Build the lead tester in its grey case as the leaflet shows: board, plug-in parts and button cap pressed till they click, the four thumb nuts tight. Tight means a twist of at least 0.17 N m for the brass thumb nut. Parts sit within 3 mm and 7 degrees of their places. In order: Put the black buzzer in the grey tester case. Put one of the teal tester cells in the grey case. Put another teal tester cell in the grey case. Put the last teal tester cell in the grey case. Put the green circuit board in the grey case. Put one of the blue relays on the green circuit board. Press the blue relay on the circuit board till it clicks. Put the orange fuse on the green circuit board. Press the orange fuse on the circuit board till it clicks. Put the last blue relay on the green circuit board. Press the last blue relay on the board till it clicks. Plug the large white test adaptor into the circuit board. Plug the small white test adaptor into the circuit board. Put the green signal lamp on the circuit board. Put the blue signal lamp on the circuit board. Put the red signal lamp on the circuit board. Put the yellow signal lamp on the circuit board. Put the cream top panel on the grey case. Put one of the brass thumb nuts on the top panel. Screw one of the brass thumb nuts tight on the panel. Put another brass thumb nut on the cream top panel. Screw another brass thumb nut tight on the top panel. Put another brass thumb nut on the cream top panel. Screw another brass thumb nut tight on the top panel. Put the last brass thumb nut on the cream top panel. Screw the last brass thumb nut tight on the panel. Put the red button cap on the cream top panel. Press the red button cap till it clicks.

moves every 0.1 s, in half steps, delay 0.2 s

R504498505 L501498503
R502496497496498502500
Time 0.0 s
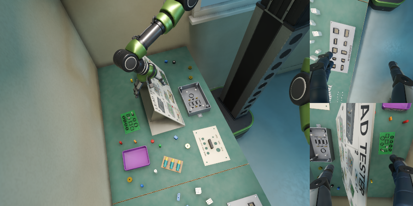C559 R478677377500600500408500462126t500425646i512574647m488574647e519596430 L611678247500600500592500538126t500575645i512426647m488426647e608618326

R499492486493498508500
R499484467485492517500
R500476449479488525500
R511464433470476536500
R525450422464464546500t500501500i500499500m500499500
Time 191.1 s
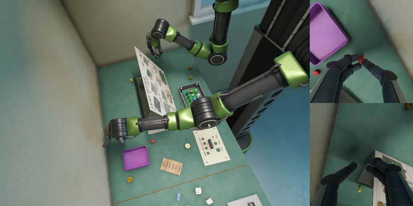C559 R482704463500600500569500427018t500482646i512517646m488517646e571685438 L436717328500600500414500552001t500509645i512488648m488494646e538660329

L652464459498604499500
L659482461497604501500
L662492469494590518500
L666496481490570536500
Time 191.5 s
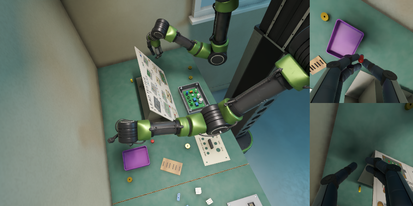C559 R482704463500600500568500427018t500482646i512517646m488517646e571685438 L457706322498600498454501589001t500509645i512488648m488494646e551670325

L670496502490554550500
L670492523489544551500
L662492548488540544500
L652492568490534533500
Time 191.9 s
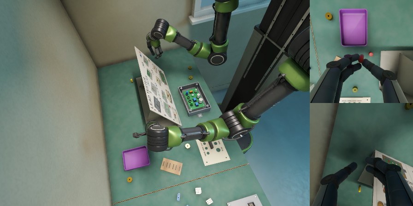C559 R482704463500600500569500427018t500482646i512517646m488517646e571685438 L485705320475597497494502600001t500509645i512488648m488494646e581683330

L637492590499528518500
L625490603508518502500
L611490616513512486500
L598492625512508475500
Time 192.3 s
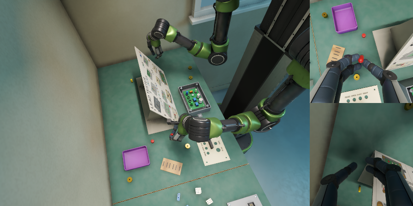C559 R482704463500600500568500427018t500482646i512517646m488517646e571686438 L510703332457590499513507599001t500509645i512488648m488494646e609686339

L584496637509508466500
L567500646504508458500t500497499i500508497
L544504655494508455500
L524510660487504455500
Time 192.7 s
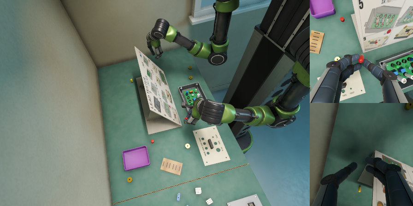C559 R482704463500600500568500427018t500482646i512517646m488517646e571686438 L526702353470595506518499598001t500509645i512488648m488494646e617685338

L511520664485496466500
L503532657488486477500
L503554622494482487500
L502570580499482495500
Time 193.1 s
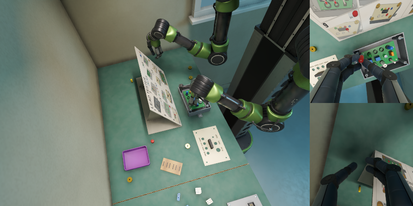C559 R482704463500600500569500427018t500482646i512517646m488517646e571686438 L531705380494600498518503598002t500510645i512488648m488494646e603686337

L503568539501488498500
L503552515
L502530504
hold
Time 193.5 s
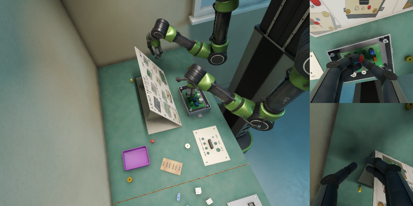C559 R482704463500600500569500427018t500482646i512517646m488517646e571686438 L531715393498600495509505599002t500510645i512488648m488494646e602686338

L503504499502500501500
hold
hold
hold
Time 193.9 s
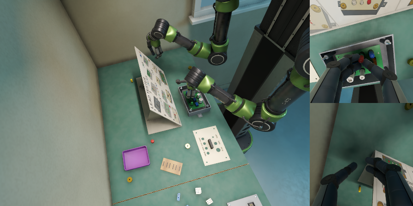C559 R482704463500600500568500427018t500482646i512517646m488517646e571686438 L531718393498600496509504600002t500510645i512488648m488494646e603686337

hold
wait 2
L501500503495500504500
L500500504490498506500
hold
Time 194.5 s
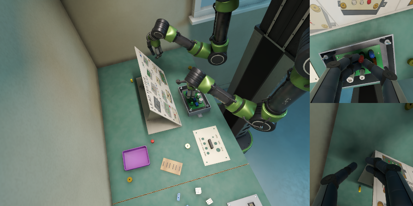C559 R482704463500600500568500427018t500482646i512517646m488517646e571686438 L531718393497600496509504600002t500510645i512488648m488494646e603686337

hold
hold
L503500499
hold
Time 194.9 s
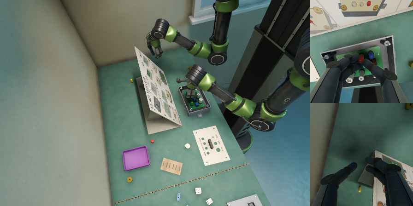C559 R482704463500600500568500427018t500482646i512517646m488517646e571686438 L531718394495600492508508599002t500510645i512488648m488494646e602686337

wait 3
L503502499499502502500
L504504498
L504506498497502501500
L504508498
L503510499
L502512501
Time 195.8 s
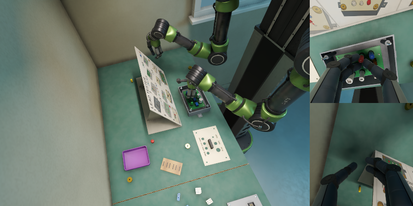C559 R482704463500600500568500427018t500482646i512517646m488517646e571686438 L531719394495599491509509599002t500510645i512488648m488494646e603686337

hold
hold
hold
hold
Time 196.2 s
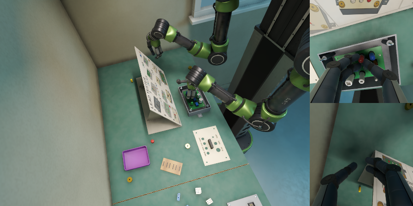C559 R482704463500600500568500427018t500482646i512517646m488517646e571686438 L531721394495599491509510599002t500510645i512488648m488494646e603686337

Lt500498500i500504499
Lt500499500i500501500
Lt500501500i500498500m500498500
Lt500503499i500497499m500497500
Lt500504499i500496499m500495500
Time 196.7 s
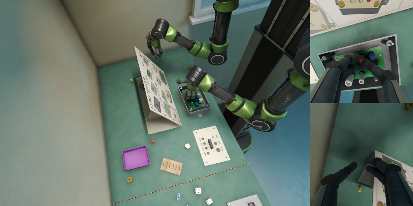C559 R482704463500600500568500427018t500482646i512517646m488517646e571686438 L531721394495599491509510599002t500510646i512487648m488494646e603686337

Lt500507499i500494499m500491500
Lt500506500i500497499
Lm500494501
Li500501500
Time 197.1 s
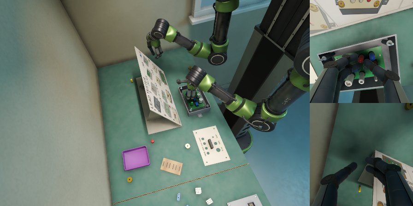C559 R482704463500600500568500427018t500482646i512517646m488517646e571686438 L531721394495599491509510599014t500516645i512482647m488488646e603686337

Li500501500
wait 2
R502496501 L503496499
R502488501e497490501 L503488499e503488499
R503474499e497476501 L501476498e503476499
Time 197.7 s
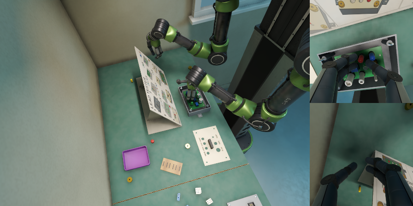C559 R482704463500600500569500427018t500482646i512517646m488517646e571686438 L531721394495599491509510599018t500518645i512483647m488484647e603686337

R503460499e500460500 L501462498e503460499
R503448499e497452501 L503450499e501452498
R503438499e493448500 L503438499e500448500
R503436499e493448500 L503436499e499448502
